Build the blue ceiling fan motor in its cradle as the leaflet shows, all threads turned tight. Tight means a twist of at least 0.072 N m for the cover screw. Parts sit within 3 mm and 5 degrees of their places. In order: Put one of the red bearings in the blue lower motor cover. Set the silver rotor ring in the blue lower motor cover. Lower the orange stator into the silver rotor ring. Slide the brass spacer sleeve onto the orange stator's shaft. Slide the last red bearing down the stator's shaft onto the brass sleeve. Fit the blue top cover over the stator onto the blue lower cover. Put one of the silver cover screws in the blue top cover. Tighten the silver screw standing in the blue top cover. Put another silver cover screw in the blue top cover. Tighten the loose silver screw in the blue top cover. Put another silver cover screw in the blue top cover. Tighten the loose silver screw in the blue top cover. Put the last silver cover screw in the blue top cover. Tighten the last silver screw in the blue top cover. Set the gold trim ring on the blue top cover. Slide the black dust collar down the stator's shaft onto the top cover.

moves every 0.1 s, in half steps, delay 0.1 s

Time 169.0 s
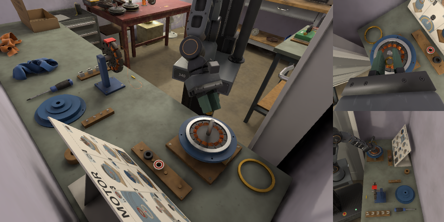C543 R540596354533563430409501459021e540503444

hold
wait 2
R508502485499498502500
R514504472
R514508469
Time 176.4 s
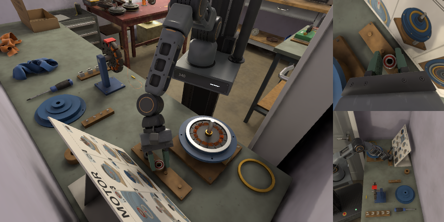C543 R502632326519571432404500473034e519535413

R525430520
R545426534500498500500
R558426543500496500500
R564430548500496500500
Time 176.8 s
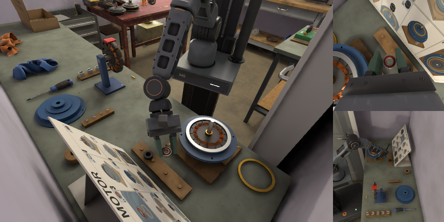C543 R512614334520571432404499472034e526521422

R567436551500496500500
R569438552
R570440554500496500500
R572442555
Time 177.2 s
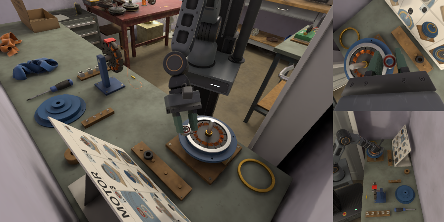C543 R525603344521571432405499470034e535508435

R572450555501496498500
R567462551501496498500
R549488538
R530512521
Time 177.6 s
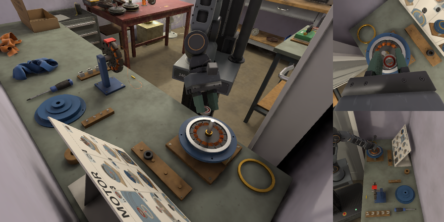C543 R539595355522571433405500468034e543501447

R513516509
hold
hold
hold
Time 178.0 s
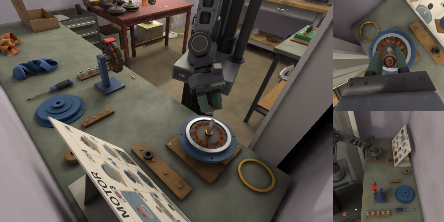C543 R540597355523571433405500468034e543501447

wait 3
R505500483
R509502468
R512506462500498500500
R509506468
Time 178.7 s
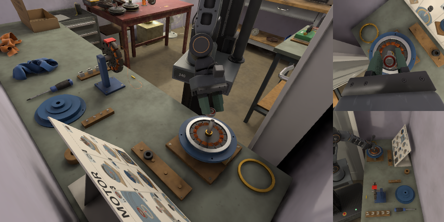C543 R541597351523571433405500468034e543503443

R506510481
R504516493
R501520498
R499518502
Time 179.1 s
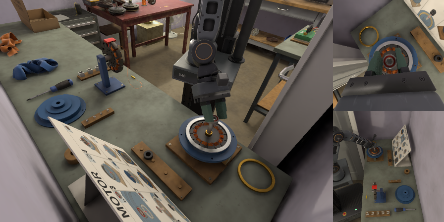C543 R543600347523571433406500467034e542505439

R497514500
R498512499
hold
hold
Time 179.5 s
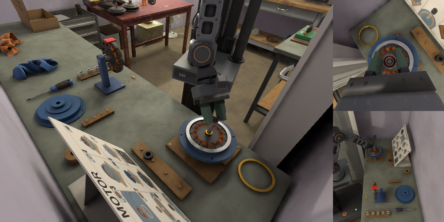C543 R543601347523570433406500467034e542505439

R498528499
R498544499
R498554499
R500554497
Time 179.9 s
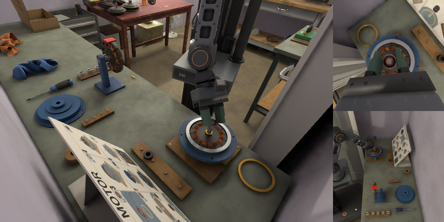C543 R543607347523570433406500467034e542507435

R500548497
R498540499
R498528499
hold
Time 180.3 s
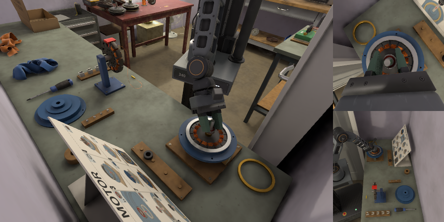C543 R543612347523570433406500467034e541509432

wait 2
R500508497500500500500
R500502497500500500510
R501500498500500500508
hold
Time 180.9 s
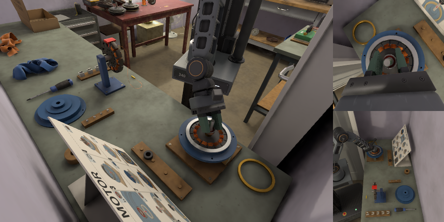C543 R543612347523570433406500467034e541509432

hold
hold
hold
R497498500
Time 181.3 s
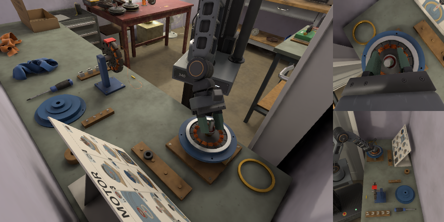C543 R543612347523570433406500467042e541509432

R497490500
R500482500
R500482500
R500488500
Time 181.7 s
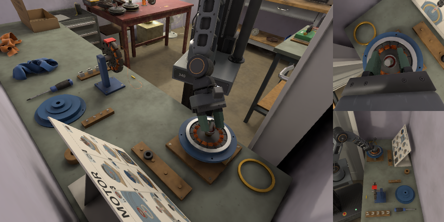C543 R542608347523570433406500467042e541508434

hold
R500498500
hold
R500498500500500500476
hold
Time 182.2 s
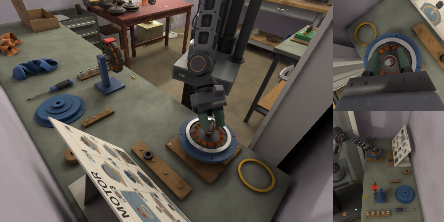C543 R542608347523570433406500467042e541507434

R500500500
hold
hold
hold
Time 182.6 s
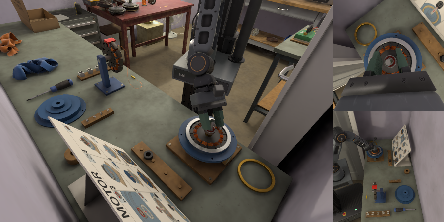C543 R542608347523570433406500467023e541507434

hold
hold
R500504500
R500512500
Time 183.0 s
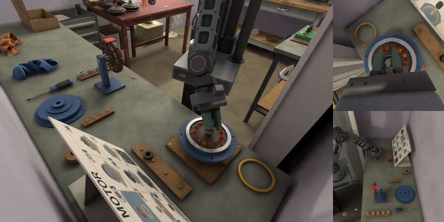C543 R542608347523570433406500467018e541508434

R500518500
R500520500
R499520502
R499520502
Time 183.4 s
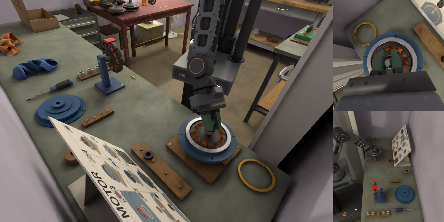C543 R542610347524569432406500467018e541509432

hold
hold
R502518501
R502522501
